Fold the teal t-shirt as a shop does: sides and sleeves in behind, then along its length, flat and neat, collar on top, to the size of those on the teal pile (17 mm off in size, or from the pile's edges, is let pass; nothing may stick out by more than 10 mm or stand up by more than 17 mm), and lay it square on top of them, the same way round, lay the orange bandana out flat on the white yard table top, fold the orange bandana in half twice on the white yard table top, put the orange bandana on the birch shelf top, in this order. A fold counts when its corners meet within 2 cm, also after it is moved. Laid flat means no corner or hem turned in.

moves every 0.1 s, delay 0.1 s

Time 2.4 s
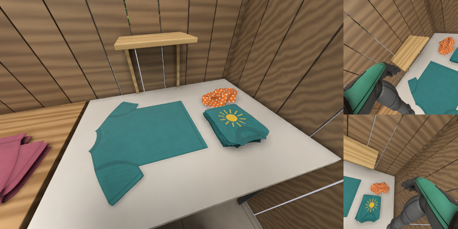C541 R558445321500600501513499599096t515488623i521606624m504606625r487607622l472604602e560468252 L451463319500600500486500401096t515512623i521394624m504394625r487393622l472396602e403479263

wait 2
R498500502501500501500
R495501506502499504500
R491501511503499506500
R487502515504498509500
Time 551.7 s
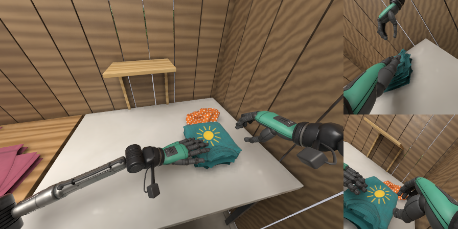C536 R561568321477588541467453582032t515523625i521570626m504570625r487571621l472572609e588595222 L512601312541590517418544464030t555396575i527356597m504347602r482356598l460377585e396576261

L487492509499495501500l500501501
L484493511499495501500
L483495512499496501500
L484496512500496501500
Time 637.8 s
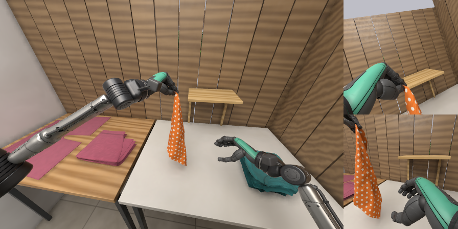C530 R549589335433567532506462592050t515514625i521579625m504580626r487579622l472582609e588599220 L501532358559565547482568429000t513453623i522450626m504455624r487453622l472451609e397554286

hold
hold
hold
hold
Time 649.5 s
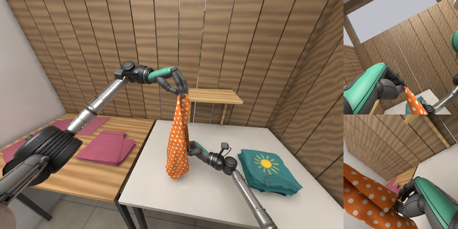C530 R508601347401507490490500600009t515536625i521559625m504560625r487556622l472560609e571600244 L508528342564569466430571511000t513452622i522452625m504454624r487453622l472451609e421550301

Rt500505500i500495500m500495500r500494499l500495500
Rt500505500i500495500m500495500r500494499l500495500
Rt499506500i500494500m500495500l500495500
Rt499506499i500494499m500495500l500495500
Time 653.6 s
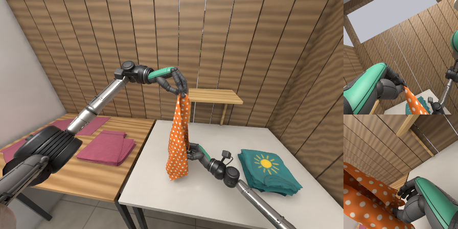C530 R511601346401507515515500599033t515523624i521571625m504570625r488571622l472573609e592593240 L508528342564569466430571511000t513452622i522452625m504454624r487453622l472451609e421550301

R505499496500513501500
R504498495500513501500
R504498495500513500500
R504498495500513500500
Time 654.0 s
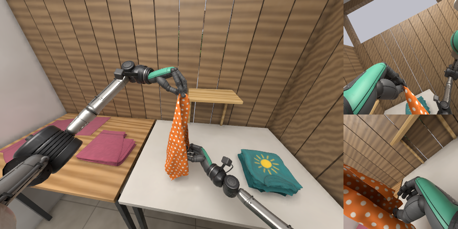C530 R513601346406507533533500594032t515523624i521571625m504570625r488571622l472573609e597590238 L508528342564569466430571511000t513452622i522452625m504454624r487453622l472451609e421550301

R503498494500512500500
R502499494500512500500
R503498494500513500500
R502498494500513500500
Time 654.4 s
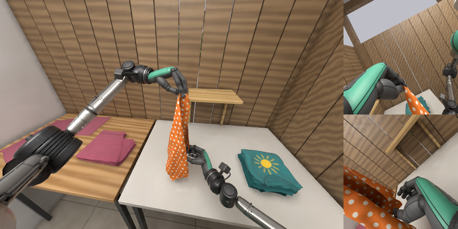C530 R515600344413507549549500587032t515523624i521571625m504570625r488571622l472573609e600588237 L508528342564569466430571511000t513452622i522452625m504454624r487453622l472451609e421550301

R502497495500513500500
R501497495500513500500
R501498495500511500500
R500498497500507500500
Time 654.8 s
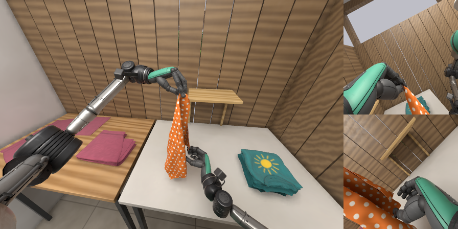C530 R517599342424507564564500577032t515523624i521571625m504570625r488571622l472573609e597591235 L508528342564569466430571511000t513452622i522452625m504454624r487453622l472451609e421550301

R500499499
hold
hold
hold
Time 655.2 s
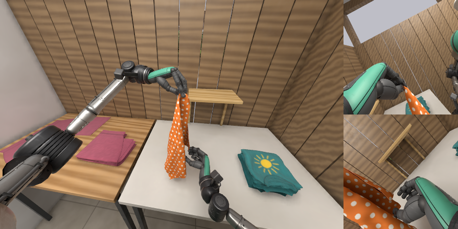C530 R517599342428507569569500572032t515523624i521571625m504570625r488571622l472573609e595592235 L508528342564569466430571511000t513452622i522452625m504454624r487453622l472451609e421550301

hold
hold
R500498500500501500500t500498500i500502500m500502500r500502500l500502500
R501495500500503500500
R500493500500504500500
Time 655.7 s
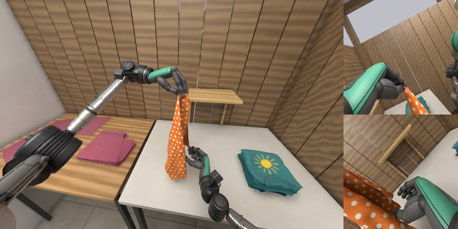C530 R517599342428507569570500572034t515522624i521571625m504571625r488572622l472574609e595592235 L508528342564569466430571511000t513452622i522452625m504454624r487453622l472451609e421550301

R500492499500504500500
R499490498500504500500
R500487498500504500500
R500487498500503500500
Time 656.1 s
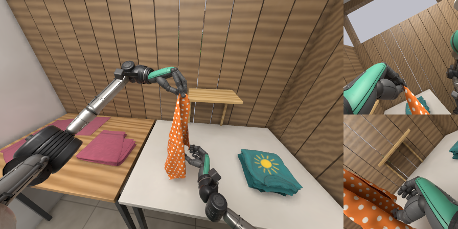C530 R517595342432507573574500568036t515521624i521572625m504572625r487573622l472575609e594593235 L508528342564569466430571511000t513452622i522452625m504454624r487453622l472451609e421550301

R500487499500503500500
R500488499500503500500
R500490499
R500492499500501500500
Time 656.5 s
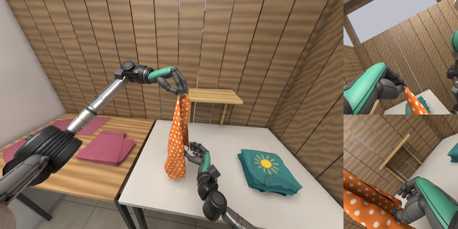C530 R517590341436507576576500564036t515521624i521572625m504572625r488573622l472575609e593594236 L508528342564569466430571511000t513452622i522452625m504454624r487453622l472451609e421550301

R501494500500501500500
hold
hold
hold
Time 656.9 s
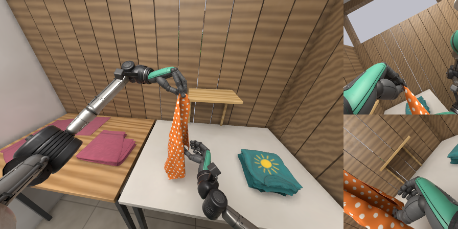C530 R518588341436507577577500564036t515521624i521572625m504572625r488573622l472575609e593594236 L508528342564569466430571511000t513452622i522452625m504454624r487453622l472451609e421550301

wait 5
Rt500504500i500496500m500497500r500496500l500496500
R500499499t500506500i500495500m500495500r500495500l500495500
Ri500495500r500495500l500495500
Rt500505500i500495500m500495500r500495500l500495500
Rt500504500i500495500m500495500r500495500l500495500
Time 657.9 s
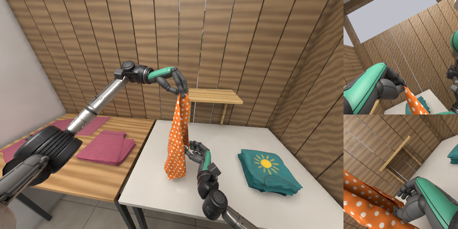C530 R518588341436507577577500564026t515527624i521567625m504568625r488568622l472570609e593594236 L508528342564569466430571511000t513452622i522452625m504454624r487453622l472451609e421550301

Rt500504500i500495500m500495500r500495500l500495500
Rt500504500i500494500m500495500r500495500l500495500
Rt500504500i500494500m500495500r500495500l500495500
Rt500505500i500494500m500495500r500495500l500495500
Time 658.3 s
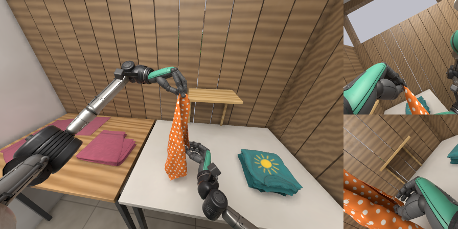C530 R518588341436507577577500564014t515532624i521561626m504561625r488561622l472563609e593594236 L508528342564569466430571511000t513452622i522452625m504454624r487453622l472451609e421550301

Rt500505500i500494500m500495500r500495500l501495500
Rt500505500i500494500m500495500r500494500l501495500
Rt500505500i500494500m500495500r500494500l500495500
Rt500505500i500494499m500495500r500494500l500495500
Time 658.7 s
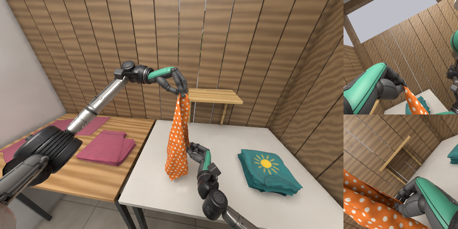C530 R518588341436507577577500564002t515537625i521554626m504555625r487555622l473557609e593594236 L508528342564569466430571511000t513452622i522452625m504454624r487453622l472451609e421550301

Rt500505500i500494498m500495500r500494500l500495500
Rt500507500m500495500r500495500l500495500
Rm500495500l500496500
Rt500506498i499498499m500499499
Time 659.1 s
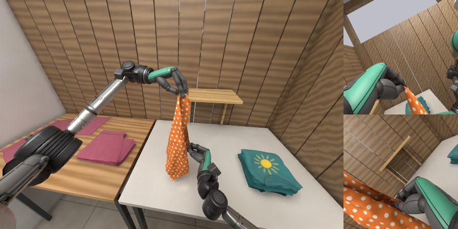C530 R518588341436507577577500564000t514539626i522551626m504550626r487548622l472551609e593594236 L508528342564569466430571511000t513452622i522452625m504454624r487453622l472451609e421550301

Rt502521492i498488496m501493497
Rt504536483i497480491m501489494
Rt506544477i497475488m501486493
hold
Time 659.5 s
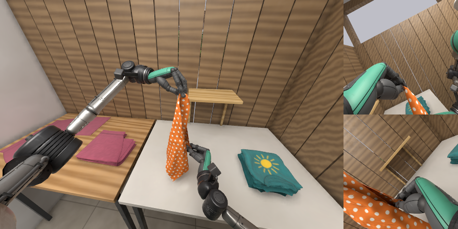C530 R518588341436507577577500564000t514542625i522550626m503548626r487547622l472549609e593594236 L508528342564569466430571511000t513452622i522452625m504454624r487453622l472451609e421550301

R501500499
hold
R501500498
hold
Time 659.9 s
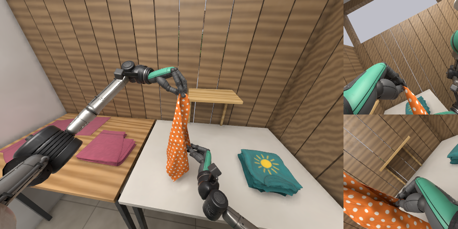C530 R518588341436507577577500564000t515543625i522550626m504549626r487547622l472549609e593593236 L508528342564569466430571511000t513452622i522452625m504454624r487453622l472451609e421550301

R501499499
R501499499
hold
hold
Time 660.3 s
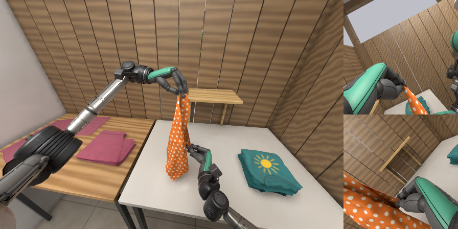C530 R518588340436507577577500564000t515543625i522550626m504549626r487547622l472549609e594593236 L508528342564569466430571511000t513452622i522452625m504454624r487453622l472451609e421550301

hold
hold
Rt506542477
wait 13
R500500500500498500500
R501500500500496500500
R503500501500493500500 L500500500500499500500
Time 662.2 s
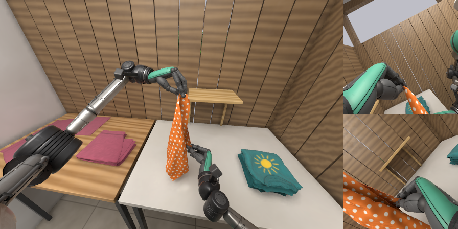C530 R518588340436507576577500564000t515543625i522551626m504549626r487547622l472549609e594593235 L508528342564569466430571511000t513452622i522452625m504454624r487453622l472451609e421550301

R504499501500491500500
R505499501500489500500 L499500499501498501500
R506499501500487500500 L499500499501498501500
R506499502500485499500 L499500499501498501500
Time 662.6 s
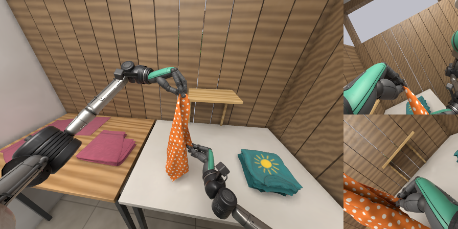C530 R519588340427507568569500573000t515544625i522551626m505549627r487547622l472549609e599589235 L508528342565569467430571510000t513452622i522452625m504454624r487453622l472451609e420550301

R507498502500483499500 L499500500501498500500
R507498502500481499500 L498500500502497501500
R508498502499481500500 L498500500502497501500
R508497502500481499500 L498500499501497501500
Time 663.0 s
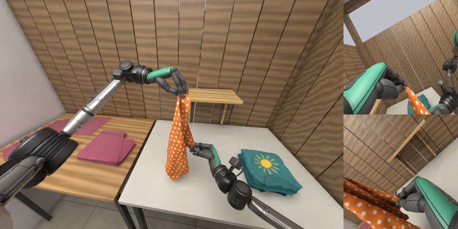C530 R521588341414508550550499587000t514544625i522551626m505549627r487547622l472549609e607581235 L507528342565570471429570508000t513452622i522452625m504454624r487453622l472451609e418551300

R508497502500481499500 L497500499501497500500
R508497502500481499500 L497500500501497501500
R507497502499481500500 L497501500502498501500
R507496502499481500500e498500508 L497501500502498501500
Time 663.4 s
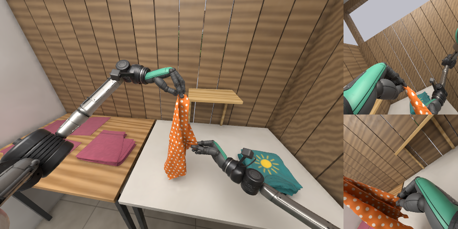C530 R524587341404509526526499597000t514545625i522551626m505549627r487547622l472549609e611576236 L506528342565571475428569507000t513452622i522452625m504454624r487453622l472451609e416551299

R507497501500481499500e496501510 L497501500501497501500
R507497501500481498500 L496501500501497501500
R507494501500483498500 L496500499501497501500
R508493500500488495500 L495501500501497500500
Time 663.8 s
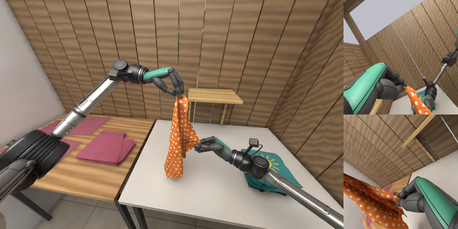C530 R527585340401511500500500600000t514545625i522551626m505550627r487547622l472549609e610576240 L505529342565573479426567505000t513452622i522452625m504454624r487453622l472451609e414551298

R508491498501494491500 L495501499502497500500
R509488497502497488500 L494502499502497501500
R509485496502498488500 L493502499502497501500
R510482496502498488500 L491503499501497501500
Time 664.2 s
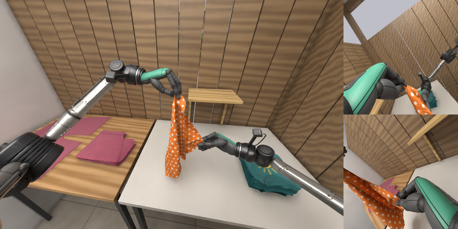C530 R530582339403521489488500599000t514545625i522551626m505550627r487547622l472549609e613570243 L503530342565574483426567504000t513452622i522451625m504454624r487453622l472451609e410552296

R510481495502498489500 L490503498501498501500
R510480495502498489500 L489503498501498501500
R510480495501498489500 L489504498501497501500
R509480494501497488500 L489505498501497501500
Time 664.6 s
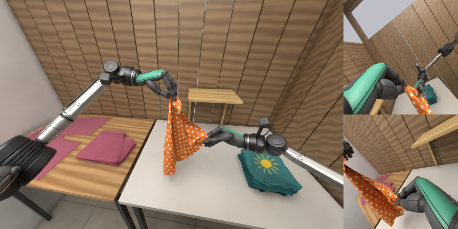C530 R534576338408536487486499599000t514545625i522552626m505550627r487547622l472549609e618560243 L499531342565575487425566502000t513452622i522451625m504454624r487453622l472451609e407552294

R508480495502497488500 L489505497502497501500
R506481494502497489500 L489505497502497501500
R505483495502498489500 L488506497
R503485494502498489500 L489506497501498501500
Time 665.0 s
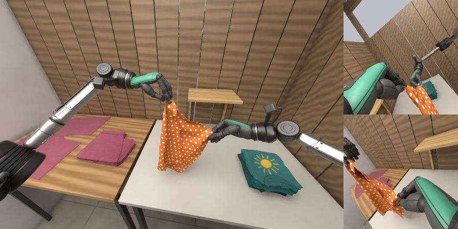C530 R538569335415551485483499598000t514546625i522552626m504550627r487547622l472549609e621552243 L495533341565576491424565500000t513452622i522451625m504454624r487453622l472451609e402553290

R501487495503499488500 L489507497501497501500
R499489494504501488500 L490507497502497501500
R498490493506502488500 L490509496501497501500e486499488
R498491492508503488500 L490511495501497501500
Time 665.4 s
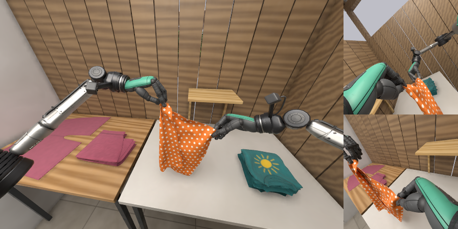C530 R539564333425565487482498598000t514546625i522552626m504550627r487547622l472549609e622547243 L490536340564577495423564498000t513452622i522451625m504454624r487453622l472451609e397554286

R498491492508503487500 L490514494501497501500
R498491491508503487500 L490515493502498501500
R497492491507503488500 L489517493501498501500
R497493490507503488500 L489518493501497501500
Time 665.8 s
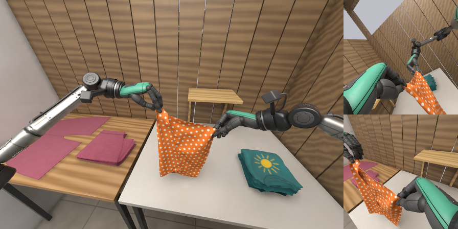C530 R539561330437578498485491598000t514546624i522552626m504551627r487547622l472549609e623543241 L486541338563578499422563496000t513452622i522451625m504454624r487453622l472451609e392554280

R497494490507503488500 L490519493501497500500
R497495491507503489500e502491497 L491518492501498500500
R498496492506503490500 L492517493501498501500
R498497492505502491500 L492516494501498501500
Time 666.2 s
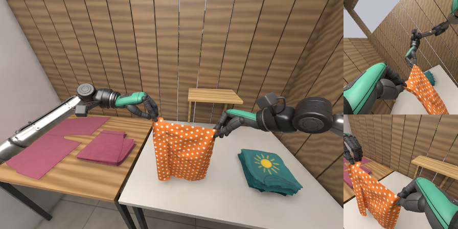C530 R538559327450586509487483598000t514547624i522552626m504551627r487547622l472549609e624540240 L482549335563578502422563494000t513452622i522451625m504454624r487453622l472451609e387555273

R498499493504502492500 L493515494501498501500
R498498494504502493500 L494512495
R499498495504502495500 L495510496501499501500
R499499496503501496500 L496508497
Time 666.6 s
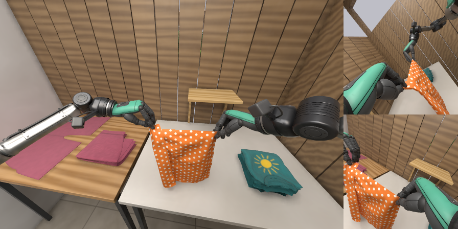C530 R538558325461591516488478597000t514547624i522552626m504551628r487547622l472549609e624539240 L479555333562579505422562493000t513452622i522451625m504454624r487453622l472451609e383554268

R499500497502501497500 L497506498
hold
R500500499
hold
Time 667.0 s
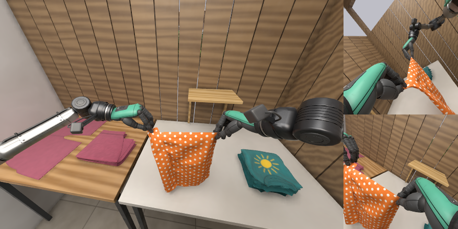C530 R538558323466592520489475596000t514547624i522553626m504551628r487547622l472549609e624539240 L478558332561579506422562493000t513452622i522451625m504454624r487453622l472451609e382554266

L500500499
hold
hold
L500499500500499500500
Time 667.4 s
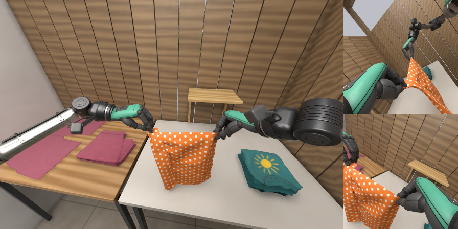C530 R538558323465592520489475596000t514547624i522553626m504551628r487547622l472549609e624539240 L478558332561579506421562493000t513452622i522451625m504454624r487453622l472451609e382554265

hold
hold
hold
hold
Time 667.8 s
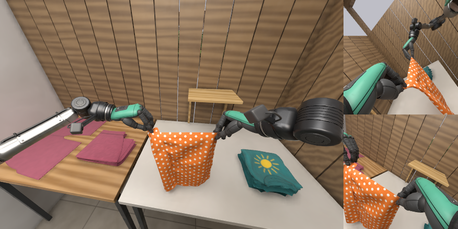C530 R538558323465592520489475596000t514547624i522553626m504551628r487547622l472549609e624539240 L478558332561579506422562492000t513452622i522451625m504454624r487453622l472451609e382554265

hold
hold
hold
hold
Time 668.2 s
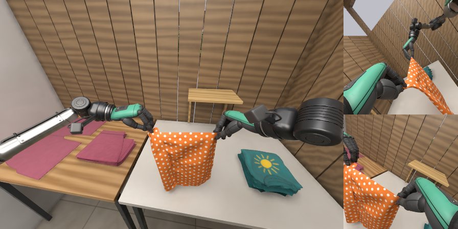C530 R538558323465592520489475596000t514547624i522553626m504551628r487547622l472549609e624539240 L478558332561579506422562492000t513452622i522451625m504454624r487453622l472451609e382554265

hold
hold
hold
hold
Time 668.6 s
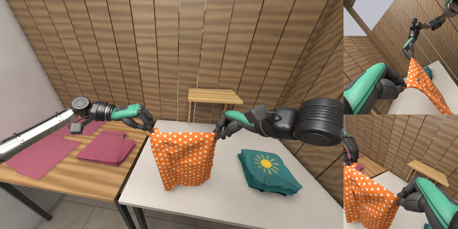C530 R538558323465592520489475596000t514547624i522552626m504551627r487547622l472549609e624539240 L478558332561579506422562492000t513452622i522451625m504454624r487453622l472451609e382554265

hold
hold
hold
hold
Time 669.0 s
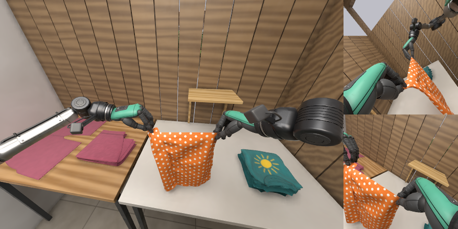C530 R538558323465592520489475596000t514547624i522553626m504551627r487547622l472549609e624539240 L478558332561579506422562492000t513452622i522451625m504454624r487453622l472451609e382554265

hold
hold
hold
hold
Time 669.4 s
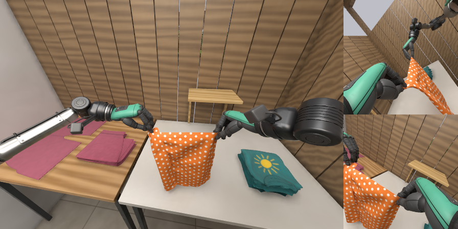C530 R538558323465592520489475596000t514547624i522553626m504551627r487547622l472549609e624539240 L478558332561579506422562492000t513452622i522451625m504454624r487453622l472451609e382554265

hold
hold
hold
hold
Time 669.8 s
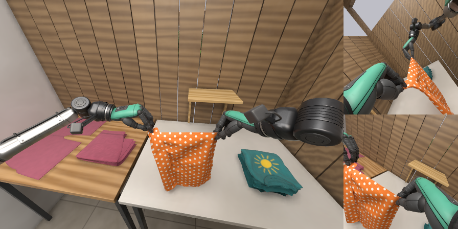C530 R538558323465592520489475596000t515547624i522553626m504550627r487547622l472549609e624539240 L478558332561579506422562492000t513452622i522451625m504454624r487453622l472451609e382554265

L498500500502501499500
R500500499500501499500 L497500499504501498500
R500500498500502498500 L495501498506501496500
R501499497500502498500 L493501498507501495500
